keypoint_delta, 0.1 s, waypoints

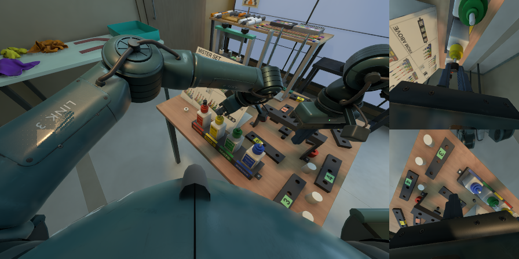R 298 317 228, -1 100 1, -100 -1 -1, 0. L 104 355 394, -37 83 42, -76 -1 -65, 17. Base. Head 0 50. Camera 547, 0 77 64, 100 0 0

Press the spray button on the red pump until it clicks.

R500500501499501499499501499 L500506500513501512487501490 B500501500 E500497
